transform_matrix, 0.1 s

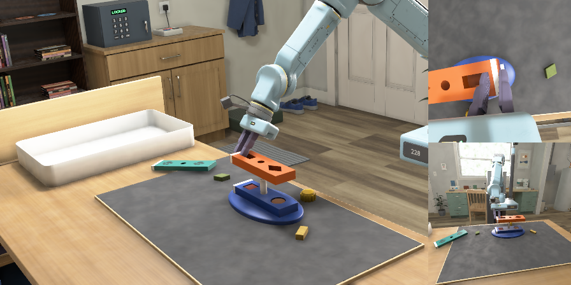R 709 -166 934, 62 -3 -78, -5 -100 0, 16. Camera 1510 968 1437, -51 -80 -33, -82 56 -8
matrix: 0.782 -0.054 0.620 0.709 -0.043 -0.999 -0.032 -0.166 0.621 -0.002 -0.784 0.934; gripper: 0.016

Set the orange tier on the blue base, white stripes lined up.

matrix: 0.779 -0.041 0.625 0.704 -0.037 -0.999 -0.021 -0.170 0.626 -0.007 -0.780 0.926; gripper: 0.000
